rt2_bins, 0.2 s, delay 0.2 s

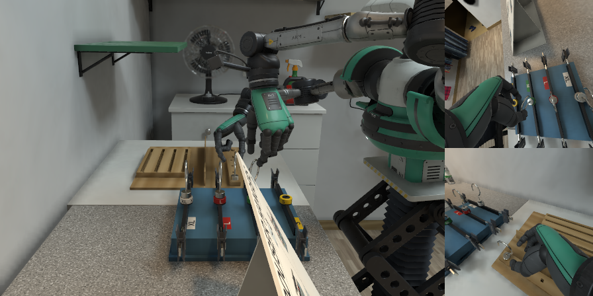R 479 -81 77, -13 56 -82, 97 22 0, 20, tips 15 22 124, 15 71 126, 7 43 74, -10 40 66, -22 39 59. L 448 196 177, 14 -32 -94, 38 -86 35, 15, tips 15 -26 124, 15 -68 126, 6 -44 75, -10 -40 66, -22 -40 59. Base. Camera 553 926 421, -4 -95 -30, -100 4 2

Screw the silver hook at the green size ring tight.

0 128 128 128 128 128 128 201 128 128 128 128 128 128 128 128 128 128 128 128 128 128 128 129 128 125 129 128 48 243 127 129 129 127 128 129 128 128 129 128 128 129 128 129 128 128 128 128
